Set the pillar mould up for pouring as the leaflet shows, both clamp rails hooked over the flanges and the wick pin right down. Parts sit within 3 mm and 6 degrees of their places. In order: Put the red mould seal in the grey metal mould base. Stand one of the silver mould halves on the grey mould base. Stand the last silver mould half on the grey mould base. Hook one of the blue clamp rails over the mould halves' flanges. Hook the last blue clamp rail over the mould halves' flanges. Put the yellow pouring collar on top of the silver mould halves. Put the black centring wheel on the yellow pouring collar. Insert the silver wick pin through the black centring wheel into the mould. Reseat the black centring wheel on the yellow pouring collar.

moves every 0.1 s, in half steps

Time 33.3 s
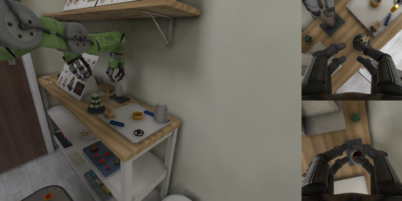C524 R449567478482593532579494561015t518484646i518515646m482516646r482484646e431509386 L415558449550587502503500400027t518522647i518479647m482479647r482521647e331528397

R523488475505472481500
R525492473507470481500
R523494473507470481500
R523494473505470481500
R523492473505470481500
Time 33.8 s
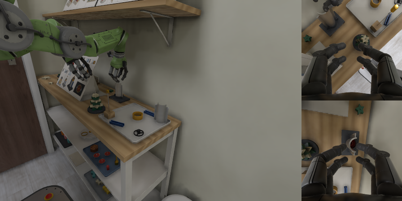C524 R456565471490594533556478580020t518482647i518518646m482518646r482482646e430512380 L415558449550587502503500400027t518522647i518479647m482479647r482521647e331528397

R523494473505470481500
R523494473505470479500
R523492473507470479500
R522492472505470481500
R523494473503472480500
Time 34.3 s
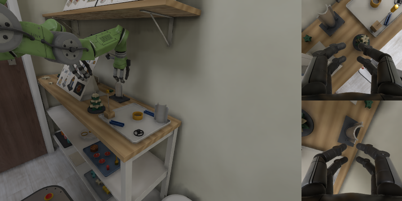C524 R462563464497593537526465590020t518482647i518518646m482518646r482482646e429516373 L415558449550587502503500400027t518522647i518479647m482479647r482521647e331528397

R523494475501472480500
R523494475499470479500
R523494475499470479500
R523496473497472479500
R523496473495472480500
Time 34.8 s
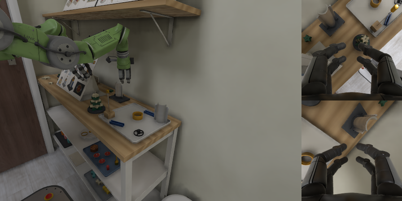C524 R469562457506593537493464593020t518482647i518518646m482518646r482482646e428519368 L415558449550587502503500400027t518522647i518479647m482479647r482521647e331528397

R521498474492470482500
R523498475491470479500
R523498475491472479500
R523498475492472482500
R523500473492470482500
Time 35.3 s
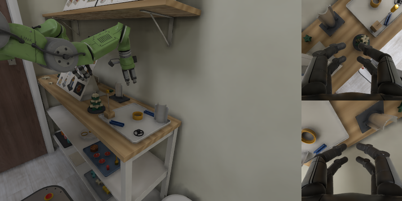C524 R476561450513594532461475589020t518482647i518518646m482518646r482482646e428520366 L415558449550587502503500400027t518522647i518479647m482479647r482521647e331528397

R523500473493470480500
R521498474493472480500
R521498474490472481500
R523500475490470481500
R523500475488470482500
